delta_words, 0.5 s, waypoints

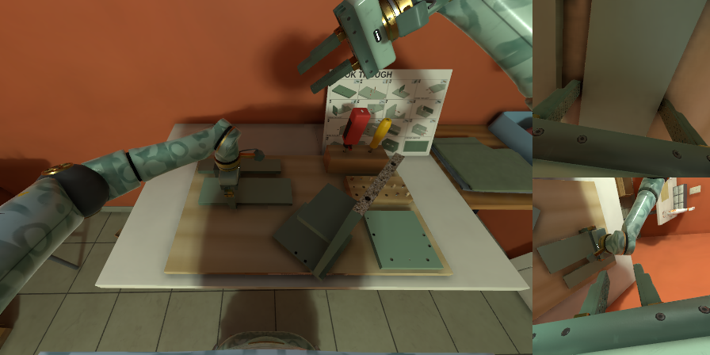R 81 161 371, -77 64 0, -64 -77 0, 35. L -99 520 385, 2 100 0, 0 0 -100, 110. Base. Head 0 50. Camera 556, 0 77 64, 100 0 0

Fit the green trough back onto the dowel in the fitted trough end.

R right 0 tipaway 0 open 1 L up 6 tipaway 0 close 20 B500500500 E501500
